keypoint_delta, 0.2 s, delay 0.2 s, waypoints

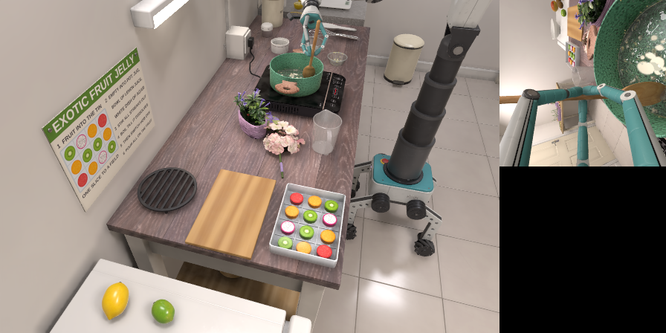R 222 599 1228, -8 40 -91, 53 79 31, 5, tips 0 -6 198, 5 2 199, -14 8 199. Base. Camera 808, 0 69 72, 100 0 0

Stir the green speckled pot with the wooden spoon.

R427503534505498499500490495t499508497i489498496m516491494 B500501500
